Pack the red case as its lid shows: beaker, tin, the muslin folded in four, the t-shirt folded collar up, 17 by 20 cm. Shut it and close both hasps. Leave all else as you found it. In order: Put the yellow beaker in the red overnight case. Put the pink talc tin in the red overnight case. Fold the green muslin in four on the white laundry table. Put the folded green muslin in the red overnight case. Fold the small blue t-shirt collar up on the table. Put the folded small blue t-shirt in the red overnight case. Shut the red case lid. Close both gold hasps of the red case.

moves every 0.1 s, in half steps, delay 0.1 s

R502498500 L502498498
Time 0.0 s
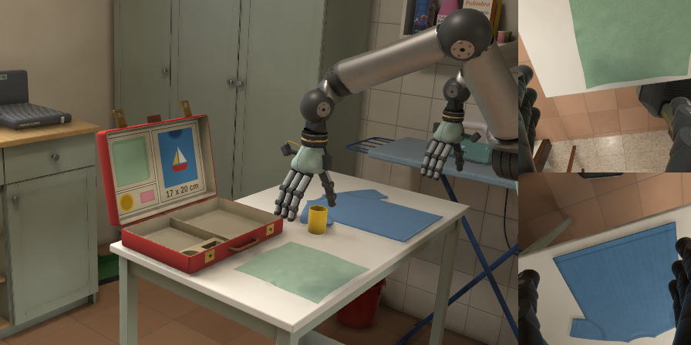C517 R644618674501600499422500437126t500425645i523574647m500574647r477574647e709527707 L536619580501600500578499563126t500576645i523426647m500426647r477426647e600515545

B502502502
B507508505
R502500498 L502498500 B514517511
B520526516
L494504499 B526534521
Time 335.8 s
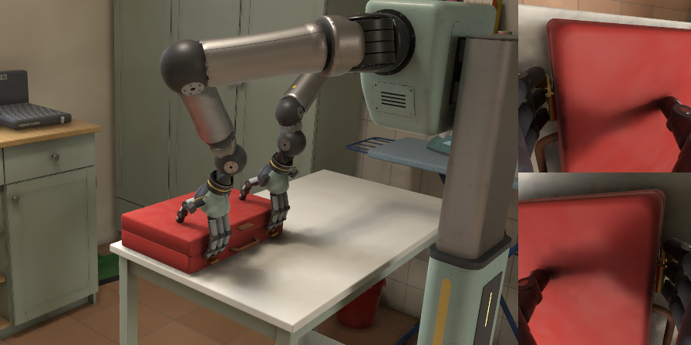C517 R508648649469592524573539443111t500435644i523562646m500564646r477563647e558535685 L471647601468592525428460556111t500565645i523437646m500437647r477437646e470535525

R512486492t500494501i500508500m500505501r500507500 L511488494t500506501i500493500m500493500r500493500
R519478487t500491501i500509500m500506501r500508500 L516480489t500509500i500494501r500494501
R524472482498500498500t500494501m500506500r500507500 L521474486498500498500t500506500i500494501m500493500r500492500
R530464479497500495500t500495500i500504500m500505500r500504500 L526466482496500497500t500506499i500495500m500495500
R534456480495500493500 L526458478495500495500m500497500
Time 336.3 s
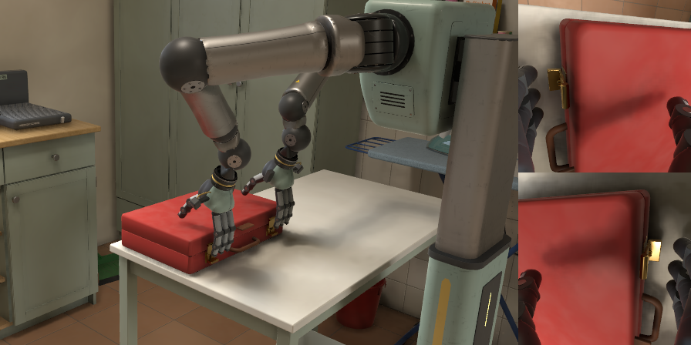C517 R513641646471593523573537443126t500426645i523572646m500572647r477573647e558531686 L475642598470592523427462557126t500573645i523428647m500427646r477427646e471533521

R536454482495500493500r500501500 L526456478493500493500
R538456483494500491500 L526456480494500491500t500501500
R538456483492500490500 L526456478492500488500
R540456481492502490500e506468513 L526456478490500488500
R542458483492500488500 L526456478490500488500
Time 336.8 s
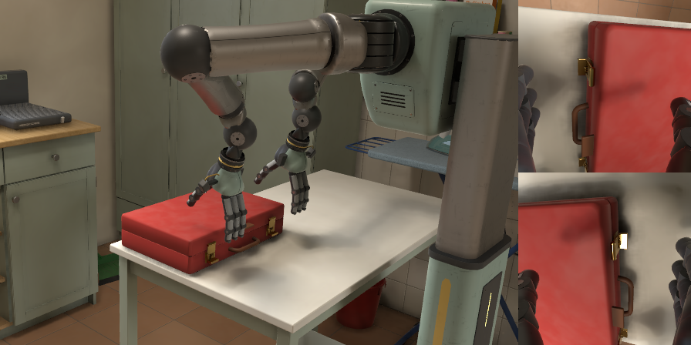C517 R523629641478596517576527441126t500424645i523574646m500574647r477574647e559524690 L482630592479596518424472559126t500576645i523426647m500426646r477426646e472527517

R542460483490500488500e508462510 L525456476490500488500
R537466487490500488500e506452503 L520462477490500490500
R531472487492500490500e506462503 L517468483492500490500
R524480490493500493500 L514478488493500493500
R519486495495500495500 L512484492495500495500
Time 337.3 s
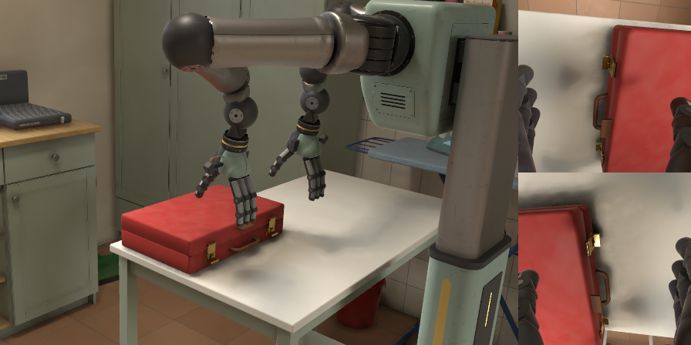C517 R532621637487599509578516439126t500424645i523574646m500574647r477574647e561514692 L487621587488599510422484561126t500576645i523426647m500426646r477426646e472522515

R513492498 L507492495496500497500
R506496501500500498500
L502498500
hold
hold
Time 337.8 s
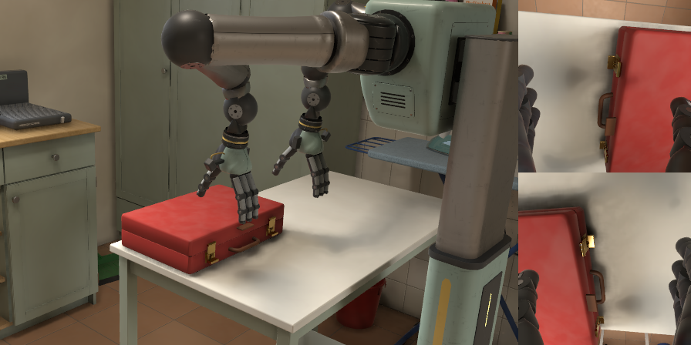C517 R533620637489599509578514439126t500424645i523574646m500574647r477574647e562514692 L487620586489599509422486561126t500576645i523426647m500426646r477426646e472522515

R502500500
hold
hold
hold
hold
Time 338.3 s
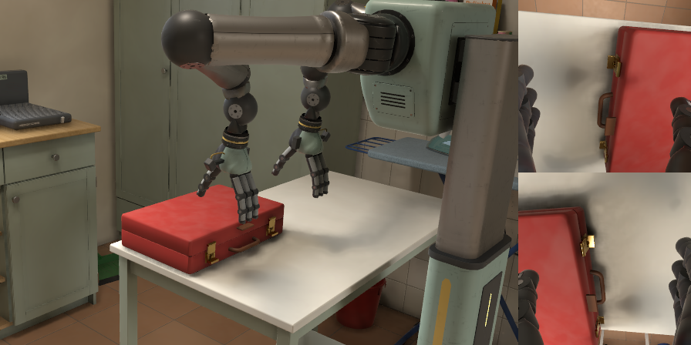C517 R533620637489599509578514439126t500424645i523574646m500574647r477574647e562514692 L487620586489599509422486561126t500576645i523426647m500426646r477426646e472522516

hold
hold
hold
hold
hold
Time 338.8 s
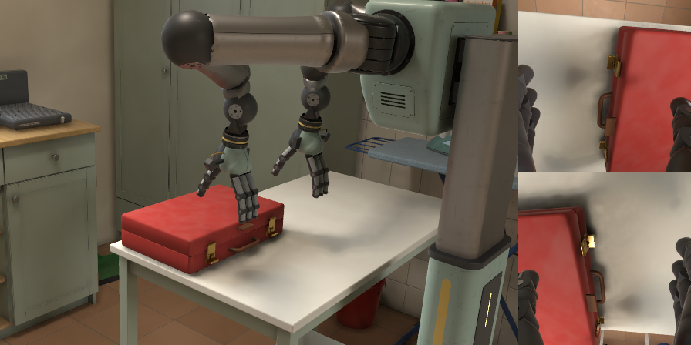C517 R533620637489599509578514439126t500424645i523574646m500574647r477574647e562514692 L487620586489599509422486561126t500576645i523426647m500426646r477426646e472522516

done
